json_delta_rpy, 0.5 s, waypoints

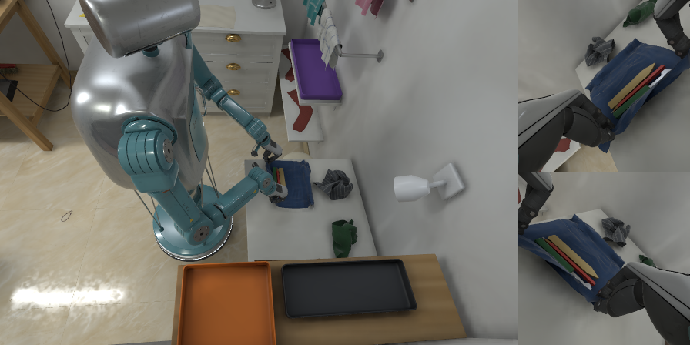R 411 -121 42, -15 0 -99, 99 0 -15, 0, tips 14 41 125, 21 50 126, 4 50 125. L 410 72 43, -15 0 -99, -99 0 15, 0, tips 15 -37 125, 23 -47 125, 5 -47 126. Base. Camera 239 -595 1079, 10 50 -86, 99 -7 8

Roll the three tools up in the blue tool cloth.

{"right": {"position": {"x": 12.3, "y": -0.5, "z": 9.8}, "rotation": {"roll": 0.1, "pitch": 5.1, "yaw": 0.1}, "grip": 0.01, "thumb": {"thumb_x": 3.0, "thumb_y": 21.1, "thumb_z": -8.1}, "index": {"index_x": -1.7, "index_y": -13.7, "index_z": -6.0}, "middle": {"middle_x": 0.4, "middle_y": -6.0, "middle_z": -3.0}}, "left": {"position": {"x": 13.6, "y": 1.3, "z": 9.6}, "rotation": {"roll": 0.2, "pitch": 5.2, "yaw": 0.0}, "thumb": {"thumb_x": 2.2, "thumb_y": -22.7, "thumb_z": -8.9}, "index": {"index_x": -3.3, "index_y": 11.2, "index_z": -5.1}, "middle": {"middle_x": -0.2, "middle_y": 6.5, "middle_z": -3.9}}, "base": {"forward": 0.1, "left": 0.1, "turn_left": 0.0}}
